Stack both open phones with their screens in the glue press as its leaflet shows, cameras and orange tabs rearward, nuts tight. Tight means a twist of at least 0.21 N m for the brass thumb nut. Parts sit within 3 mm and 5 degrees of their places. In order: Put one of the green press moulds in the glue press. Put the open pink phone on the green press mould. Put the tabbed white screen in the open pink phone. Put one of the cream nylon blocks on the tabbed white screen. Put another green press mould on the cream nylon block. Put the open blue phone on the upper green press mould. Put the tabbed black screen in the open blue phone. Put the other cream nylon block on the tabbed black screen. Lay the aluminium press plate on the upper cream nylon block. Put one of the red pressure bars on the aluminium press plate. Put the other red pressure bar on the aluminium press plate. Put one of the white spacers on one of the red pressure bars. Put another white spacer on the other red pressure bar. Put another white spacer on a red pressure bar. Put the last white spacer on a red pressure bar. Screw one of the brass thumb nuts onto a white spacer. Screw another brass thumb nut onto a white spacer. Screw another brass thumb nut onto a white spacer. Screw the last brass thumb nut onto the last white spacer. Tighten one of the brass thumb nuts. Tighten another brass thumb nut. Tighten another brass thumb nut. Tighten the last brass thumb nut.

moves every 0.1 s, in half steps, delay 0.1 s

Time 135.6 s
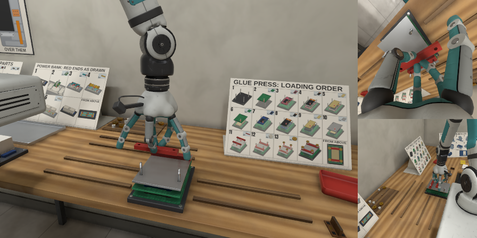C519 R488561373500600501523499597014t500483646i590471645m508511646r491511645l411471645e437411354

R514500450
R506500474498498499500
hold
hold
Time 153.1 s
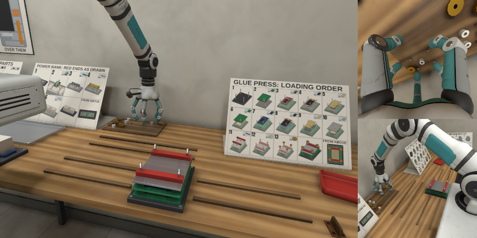C519 R467576480500600500515500599086t500442647i546485647m528539647r472539647l455485647e432447410

Rt500510500i489504500m493490500r507490500l511503500
Rt500510500i489503500m493491500r507490500l512503500
Rt500511499i488503499m493491499r507490499l512504499
Rt500511499i488503499m493490499r507490499l512504499
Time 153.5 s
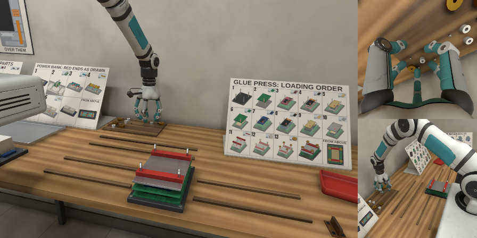C519 R467576481500600500518500598060t500454647i534489647m520527647r480528647l467489647e432448411

Rt500511500i494502500m497495500r503495500l505502500
Rt500511500i495502500m497496500r503496500l504502500
Rt500511500i496502500m498497500r502497500l503501500
Rt500509500i498501500m499499500r501499500l501500500
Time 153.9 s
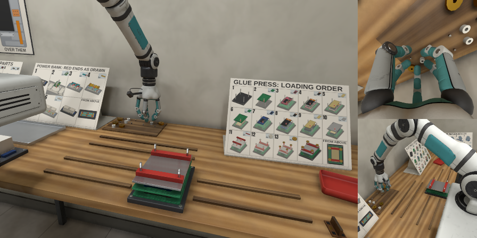C519 R467576481500600500518500598038t500468647i524492647m514519647r486520647l477493647e432448411

Rt500503499i494502498m496494498r504494498l506502498
Rt500501500i499500500m499499500r501499500l501500500
Rt500501500
R503502507t500505498i496501498m498497498r502497498l504501498
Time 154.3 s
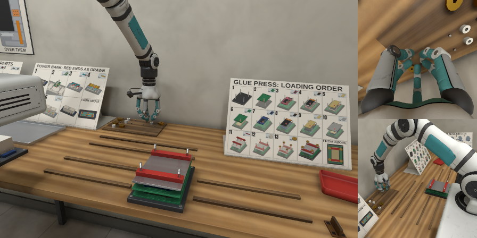C519 R467576481500600500518500598026t500475646i519494646m511515646r489516646l481494646e432448411

R508512521t500503500i501500500m501501500r499501500l499500500
R509520531t500502499i497501499m499498499r502498499l503501499
R508524530t500504498i493502497m496494497r504494497l507502497
R507524520t500500501i501500500m500501500r500501500l499500500
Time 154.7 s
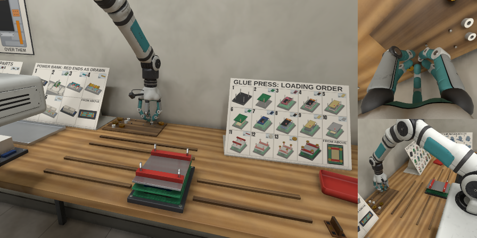C519 R469579485500600500518500598023t500479646i518494646m511515645r489515646l482494645e433453413

R502526508i504499502m502503502r498503502l496499502
R500520500
hold
hold
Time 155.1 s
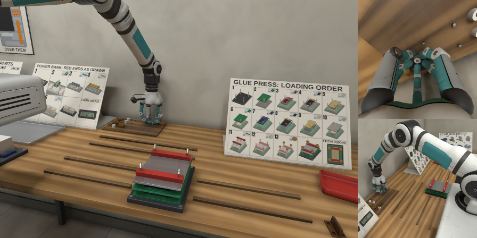C519 R469584488500600500518500598024t500479647i519494646m511516646r489516646l481494646e434459415

Rt500503500i498500500m499499500r501499500l501500500
Rt500506500i495501500m497496500r503496500l505501500
Rt500506500i495502500
Rt500506500i495502500m497496500r503495500l505502500
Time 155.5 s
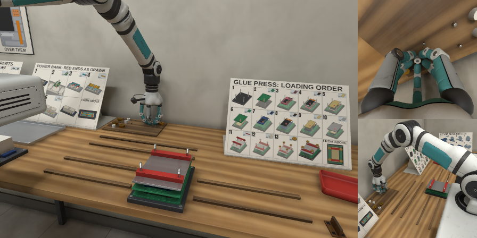C519 R469584488500600500518500598019t500483647i518494647m510515647r490515647l482494647e434459415

Rt500506500i495502500m497495500r503495500l505502500
Rt500506500i494502500m497495500r503495500l505502500
Rt500501499i496501499m500499499r501499499l505502500
Rt500505497i496501497m497496497r503496497l503501498
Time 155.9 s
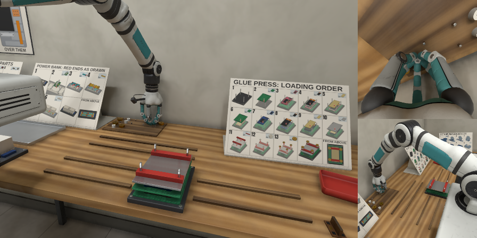C519 R469584488500600500518500598012t500487649i514496648m509512648r491512648l487496648e434459415

Rt500509495i490503494m493491494r507491494l509503495
Rt500513494i485505491m490486491r510486491l514504491
Rt500514493i484506490m489485490r511484489l515504490
R499494497r511485489l515504490
